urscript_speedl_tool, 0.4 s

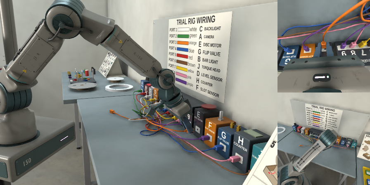R 185 340 829, 48 86 16, -31 -1 95, 15. Base. Camera 1237, 0 24 97, 100 0 0

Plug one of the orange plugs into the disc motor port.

speedl(in_tool([-0.002, 0.004, 0.002, 0.00, 0.00, 0.00]), a=5)
rq_move(255)
set_base([0.000, 0.000, 0.000])
